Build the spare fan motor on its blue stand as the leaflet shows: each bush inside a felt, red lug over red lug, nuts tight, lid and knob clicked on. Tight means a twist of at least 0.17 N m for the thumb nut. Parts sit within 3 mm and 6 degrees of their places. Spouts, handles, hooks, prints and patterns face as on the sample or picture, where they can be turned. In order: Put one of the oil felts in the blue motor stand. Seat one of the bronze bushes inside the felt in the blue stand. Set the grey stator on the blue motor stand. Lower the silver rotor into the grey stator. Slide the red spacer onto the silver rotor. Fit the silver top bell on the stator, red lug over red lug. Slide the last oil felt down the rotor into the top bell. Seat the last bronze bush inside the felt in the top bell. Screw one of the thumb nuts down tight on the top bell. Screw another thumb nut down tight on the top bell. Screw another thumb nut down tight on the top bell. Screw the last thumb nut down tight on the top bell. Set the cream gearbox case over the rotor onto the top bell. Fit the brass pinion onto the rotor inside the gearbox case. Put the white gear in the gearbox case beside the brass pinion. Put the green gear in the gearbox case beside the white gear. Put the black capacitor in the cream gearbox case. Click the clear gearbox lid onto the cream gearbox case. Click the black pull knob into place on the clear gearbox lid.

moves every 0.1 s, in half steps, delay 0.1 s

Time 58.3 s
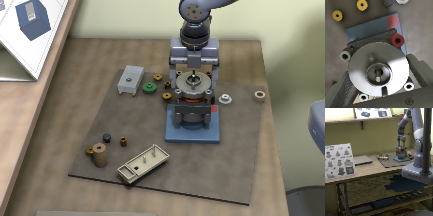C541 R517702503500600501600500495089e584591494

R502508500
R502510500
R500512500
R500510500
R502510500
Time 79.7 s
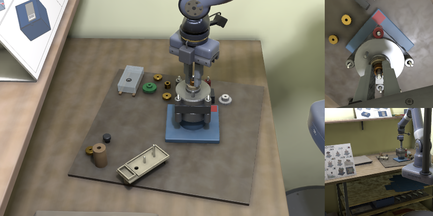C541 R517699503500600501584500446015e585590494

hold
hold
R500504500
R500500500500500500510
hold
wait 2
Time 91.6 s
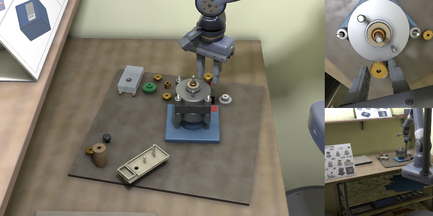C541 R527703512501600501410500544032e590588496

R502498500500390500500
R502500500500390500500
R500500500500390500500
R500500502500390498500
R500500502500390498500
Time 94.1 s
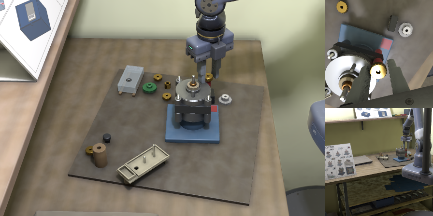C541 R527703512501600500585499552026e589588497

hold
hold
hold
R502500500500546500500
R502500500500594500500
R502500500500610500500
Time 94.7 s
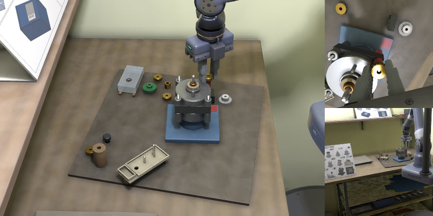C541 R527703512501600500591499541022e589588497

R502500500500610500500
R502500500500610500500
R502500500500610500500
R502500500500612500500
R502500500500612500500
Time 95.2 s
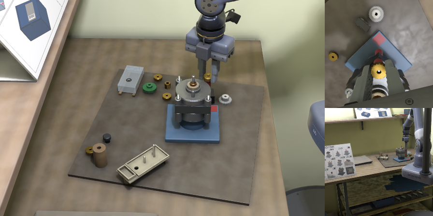C541 R527703512501600500581500442022e589588497

R500500500500612500500
R500500500500612500500
R500500500500610500500
R500500500500608500500
R500500502500610500500
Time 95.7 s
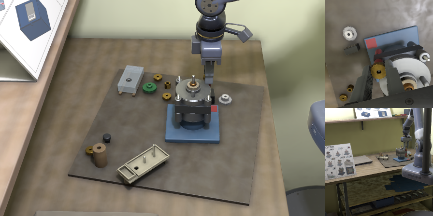C541 R527703512501600500490500400022e590588497

R500500502500610500500
R500500502500610500500
R500500502500612500500
R502500502500610500500
R502500502500610500500
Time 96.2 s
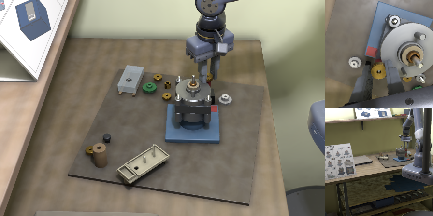C541 R527703511501600500409501458022e589588497

R502500502500612500500
R502500502500610500500
R502500502500610500500
R502500502500610500500
R502500502500610500500
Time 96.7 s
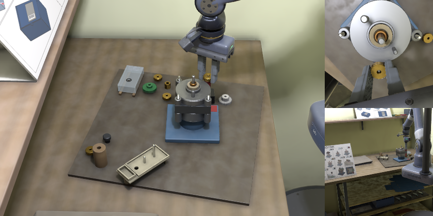C541 R527703511501600500418500557022e589588497

R502500502500604500500
R502500502500578500500
R502500502500548500510
R502500502500522500500
hold
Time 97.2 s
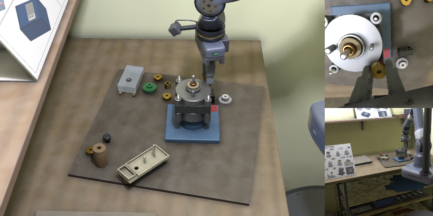C541 R527703512501600500484500599022e589589497

R502500500
R502500500500492500500
R500498500500454500500
R500496500500412500500
R500496500500392500500
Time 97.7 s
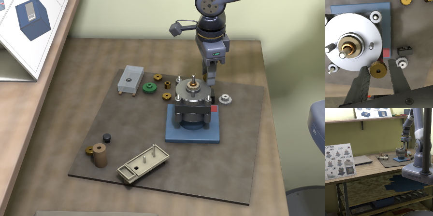C541 R527703512501600501473500596032e589589497

R500498500500390500500
R500498500500390500500
R502498500500388500500
R502500500500390500500
R502500500500390500500
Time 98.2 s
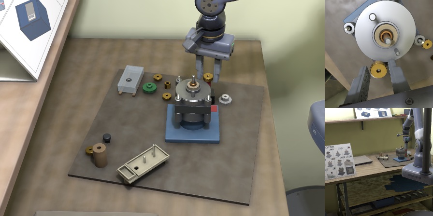C541 R527702512501600501401500516032e590588496

R500500500500390500500
R500498500500390500500
R500500502500388500500
R500500502500390500500
R502500500500390498500
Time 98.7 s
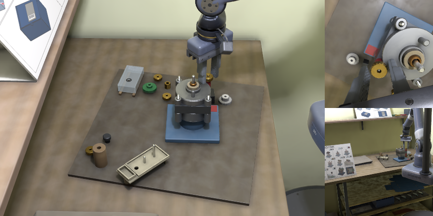C541 R527702512500600501429501430032e590588496

R502498500500390500500
R500498500500392500500
R500500500500390500500
R500500500500390500500
R502500500500390500500
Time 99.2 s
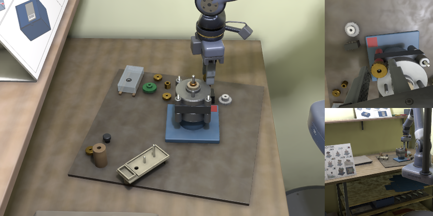C541 R527702512501600500525500403032e590588497

R502498500502388500500
R500498500502390500500
R500500500500388500500
R502500500500394500500
R502500500500422500500
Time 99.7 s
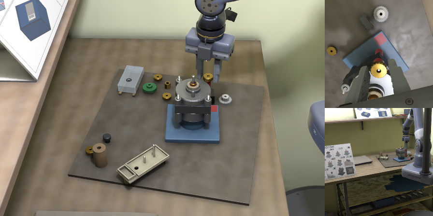C541 R527702512501600501596500472032e590588496

R500498500500454500500
R500500502500478500500
hold
hold
R500498500500500500468
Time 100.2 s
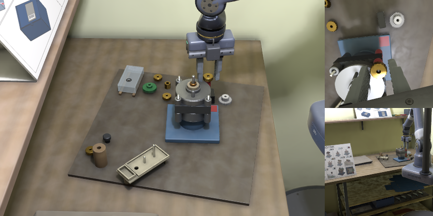C541 R527702512501600501599499513032e590588496

hold
hold
hold
hold
hold
R502500500500546500500
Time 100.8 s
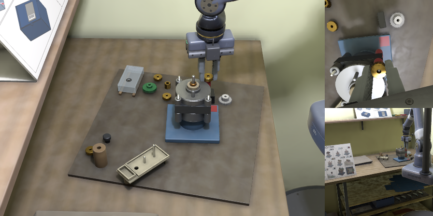C541 R527702512501600501599499513022e590588496

R502500500500594500500
R502500500500608500500
R502500500500610500500
R502500500500610500500
R500500500500610500500
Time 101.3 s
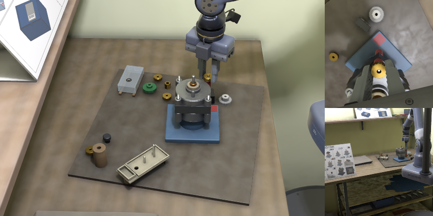C541 R527702512501600501581500442022e590588496

R500500500500612502500
R500500500500610502500
R500500500500610500500
R500500500500612500500
R500500500500612500500
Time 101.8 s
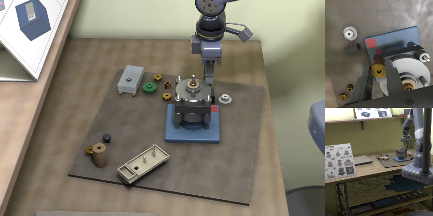C541 R527702512501600501491501400022e590588496

R500500502500610500500
R500500502500610500500
R500500502500610502500
R500500502500610502500
R500500502500610500500
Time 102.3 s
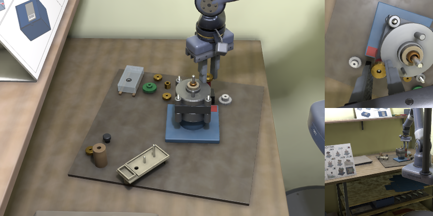C541 R527702511501600500409501458022e590588496

R502500502500610500500
R502500502500612500500
R502500502500612500500
R502500502500612500500
R502500502500612500500
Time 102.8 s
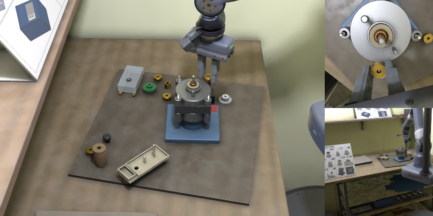C541 R527702511501600500418501557022e589588497

R502500502500604500500
R502500502500578500500
R502500502500546500510
R502500502502522500500
R502500500
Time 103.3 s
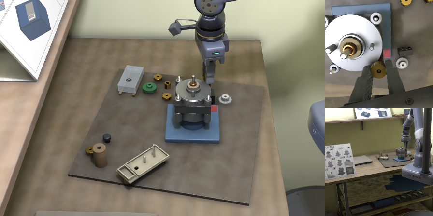C541 R527702512501600500484500599027e589588497

hold
R502500500500492500500
R500498502500454500500
R500498502500412500500
R500498500500394500500
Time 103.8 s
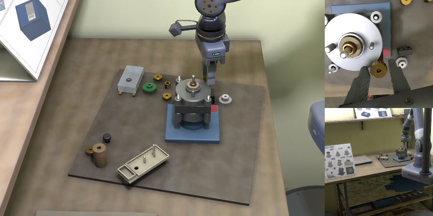C541 R527702512501600501464499593032e590588496

R502498500500390500500
R502500500500388500500
R500500500500388500500
R500500500500390498500
R500498500500390498500
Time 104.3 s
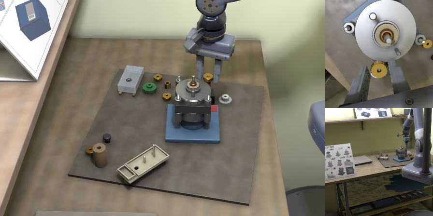C541 R527702512500600501404500527032e590588496

R500498500500390500500
R502500500500388500500
R502500500500390500500
R500500500500390500500
R500498500500390498500
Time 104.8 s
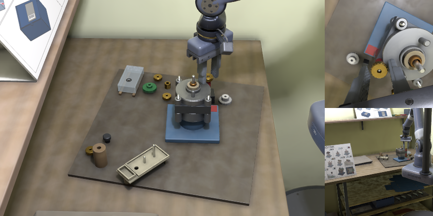C541 R527702512500600501429501430032e590588496

R502500500500390498500
R502500500500390500500
R502500502500390500500
R500498502500390500500
R500498500500390500500
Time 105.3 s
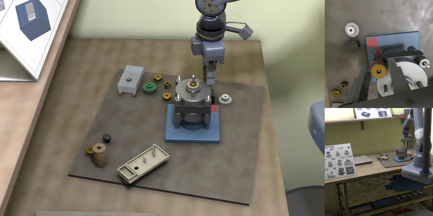C541 R527702512501600501525500403032e590588496

R500500500500390500500
R500500500500388500500
R500500500500390500500
R502498500500394500500
R502498500500422500500
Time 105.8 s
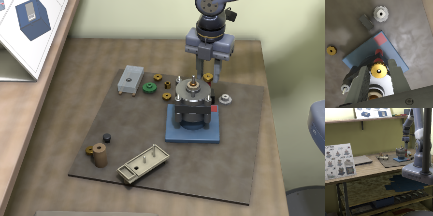C541 R527702512501600500596500472032e590588497

R500500500500454500500
R500500500500478500500
hold
hold
R502500500500502500468
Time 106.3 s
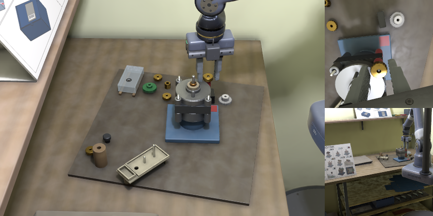C541 R527702512501600500599499514032e590588497

hold
hold
hold
hold
hold
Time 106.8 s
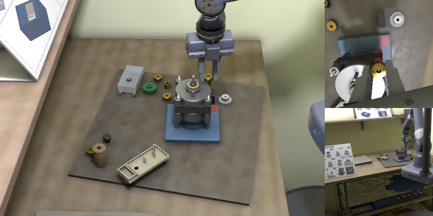C541 R527702512501600500599499513023e590588497

R502498500500542500500
R502498500500586500500
R502498500500602500500
R502498500500604500500
R502498500500602500500
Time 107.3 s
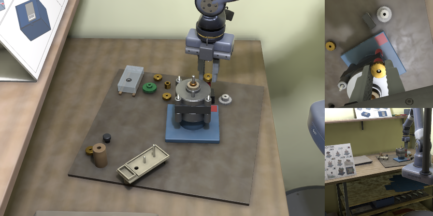C541 R527703512501600500589500454022e590588496

R502498500500602500500
R502498500500602500500
R502498500500604500500
R502498500500604500500
R502498500500604500500
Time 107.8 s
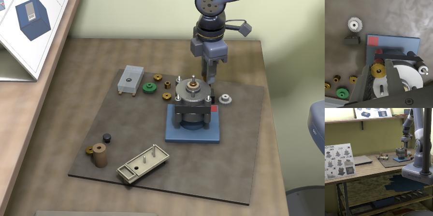C541 R527703512501600500522500403022e590588497

R502498500500604500500
R502498500500604500500
R502498500500604500500
R502498502500602500500
R502498502500602500500
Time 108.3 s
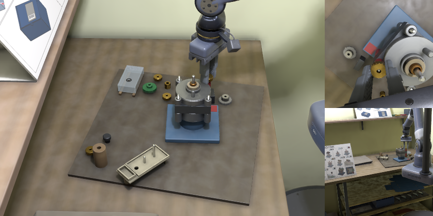C541 R527703512501600501431501427022e590588496

R502498500500604500500
R502498500500602500500
R502498500500600500500
R502498502500586500500
R502498502500568500500
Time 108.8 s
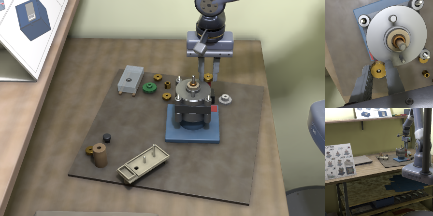C541 R527703512501600500401501513022e589588497

R502498502500550500500
R502498500500536500500
R502498500500524500500
R502498500500516500500
hold
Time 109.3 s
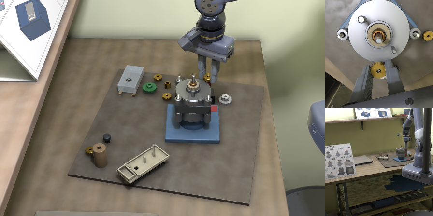C541 R527703512501600500416501554022e589588497

hold
R502498502500502500511
hold
hold
hold
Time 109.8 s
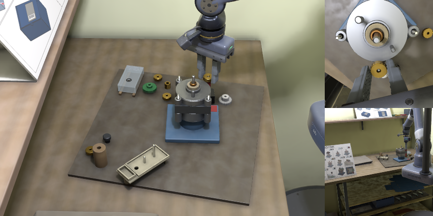C541 R527702512501600500417501556032e590588497

hold
hold
R498484500500498500500
R496472504500492500500
R487476517500472500500
R478486530500452500508
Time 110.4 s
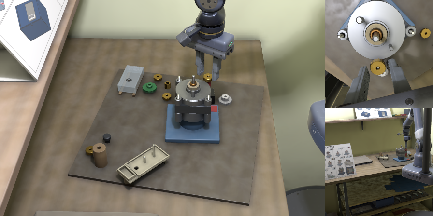C541 R527699512501600500416500555033e591588496

R467494541500432500500
R462498547500418500500
R458504552500410500500
R458506552502410500500
R458506552502410502500
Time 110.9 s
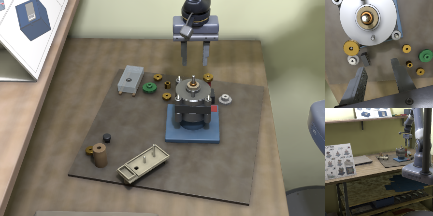C541 R518698523501600500400501492041e584592501

R458506552500410500500
R458506554500410500500
R458508552500410500500
R460506551500410500500
R458506552500410500500
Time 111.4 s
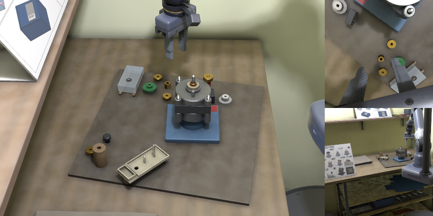C541 R506700537501600500440501420041e574599509

R460506549502414502500
R464508545502420502500
R471512537500434500500
R480524528500452500500
R489552515500474500500
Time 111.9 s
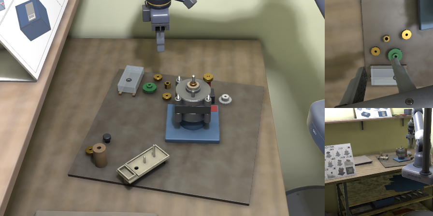C541 R495703550501600500512500401041e565609517

R496578504
R498586500502498502500
R500580500
R502560500500500500500
R502538500
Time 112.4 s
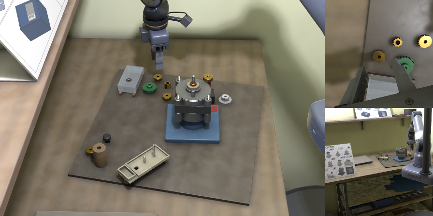C541 R494722552501600501524501403041e558618520

R502516500
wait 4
R502498498
hold
hold
hold
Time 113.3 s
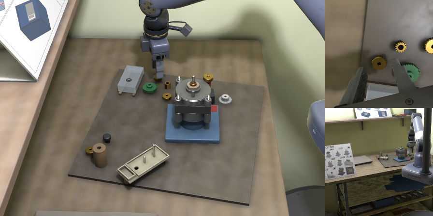C541 R494728552501600501524500403041e556620521

R502504498
R502512498
R502522500
R502526500
R502522500
R500514500
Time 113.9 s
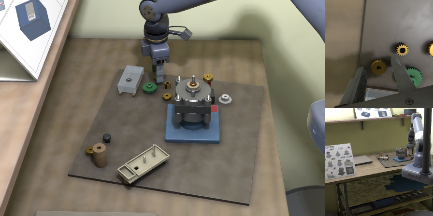C541 R494732552501600500524500403041e555623522

R502506500
hold
hold
R500498500500500500460
hold
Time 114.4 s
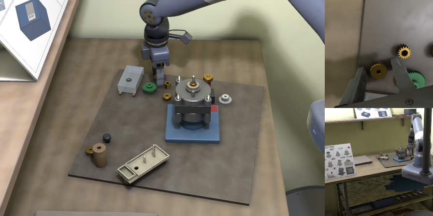C541 R494734552501600500524500403041e554624522

hold
hold
hold
hold
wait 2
R502484498
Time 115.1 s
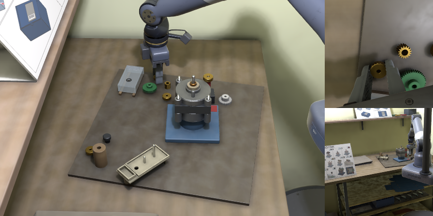C541 R494734552501600500524500403024e554624522

R503466494500494502500
R507452481500478500500
R511446467500462500500
R514442451500444500500
R517442442500432500500
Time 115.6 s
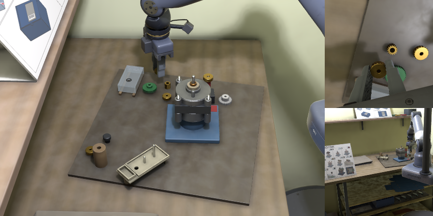C541 R495723547500600501543500410024e558617519

R517442438500426500500
R517444438500426498500
R517444438500428498500
R517444438500428500500
R519444438500426500500
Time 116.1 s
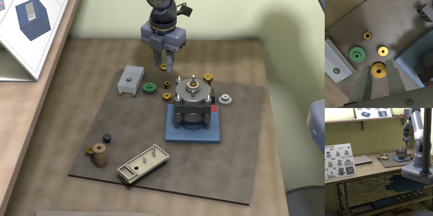C541 R499708530501600501591500458024e566605508

R517446438500426500500
R517454438498426500500
R517466436498426498500
R517480434500424498500
R519488432500420500500
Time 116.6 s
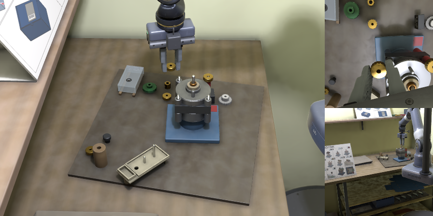C541 R504696513501600501596499527024e575596499

R519490434500418500500
R517492438500424500500
R516502445498434500500
R512510455498446500500
R508512471500464500500
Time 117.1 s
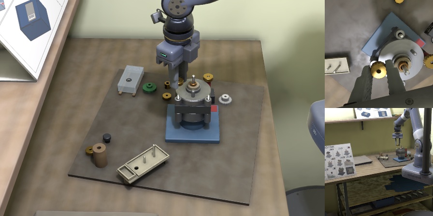C541 R508696496501600501556499583024e580593492

R507510481500476500500
hold
R502500498
R500498500500500500500
hold
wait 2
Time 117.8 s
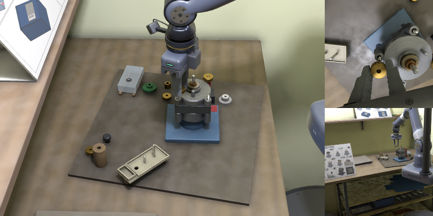C541 R509697493501600501543499590024e580593490

R502500502
R502500504
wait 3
R498500502
R494500504
R494502504
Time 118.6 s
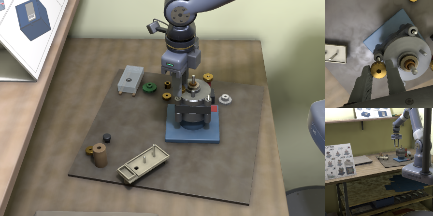C541 R508698493501600501543499590024e579593490

R498504504
R500508502
R502510500
R502510500
R500508500
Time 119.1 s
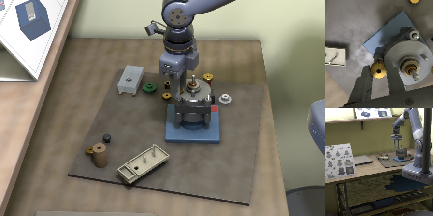C541 R508699494501600501543499590024e578594491

R500510500
R500510500
R502510502
hold
hold
